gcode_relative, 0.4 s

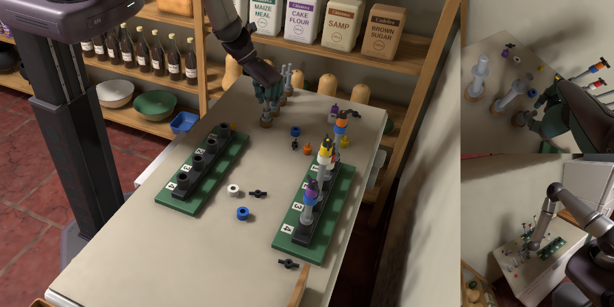R 500 210 98, 3 0 -100, 100 5 3, 11, tips 15 29 124, 15 66 125, 6 43 74, -10 40 66, -21 39 59. Base. Camera 870 -681 739, -36 66 -66, 88 48 0

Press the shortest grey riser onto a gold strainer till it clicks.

G91 G1 X0.2 Y0.4 Z-9.5 A0.0 B0.0 C0.0 S2.7
M100 (thumb) -0.1 6.0 0.1
M100 (index) 1.5 -6.4 0.2
